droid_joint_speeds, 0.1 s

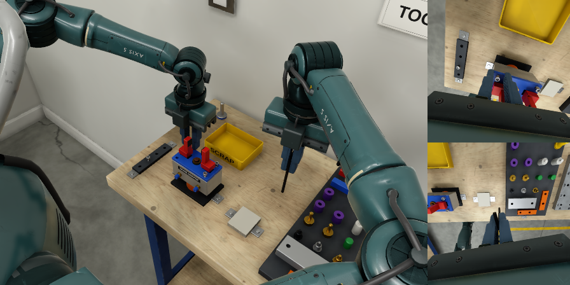R joints 106 39 -93 89 -77 98 -142, 496 -196 223, -2 0 -100, 20 -98 0, 4. L joints 107 16 -117 80 -69 73 -118, 511 66 107, -1 1 -100, 8 -100 -1, 20. Torso joints 398. Base. Camera 57 -368 707, 56 45 -69, 64 -77 2

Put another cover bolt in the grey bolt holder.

[0.00, 0.00, 0.00, 0.00, 0.00, 0.00, 0.00, 1.00, -0.01, 0.00, 0.00, 0.00, -0.01, -0.01, 0.01, 0.82, 0.000, 0.000, 0.000, 0.00]
